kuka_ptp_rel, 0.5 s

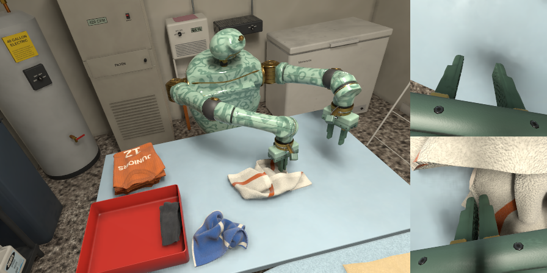R joints 115 -19 -106 41 -102 99 14, 595 115 816, 0 1 -100, 22 -97 -1, 4. L joints 113 42 -74 76 142 -141 18, 625 306 943, 1 2 -100, -94 -33 -1, 40. Torso joints 153. Base. Camera 1304 -243 1584, -80 7 -60, 18 98 -12

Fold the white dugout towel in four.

R: PTP_REL {A1 4.29, A2 1.19, A3 1.28, A4 3.51, A5 0.98, A6 2.76, A7 0.81}
R: GRIP(0.0)
L: PTP_REL {A1 0.01, A2 0.08, A3 -0.02, A4 0.16, A5 0.03, A6 0.03, A7 0.06}
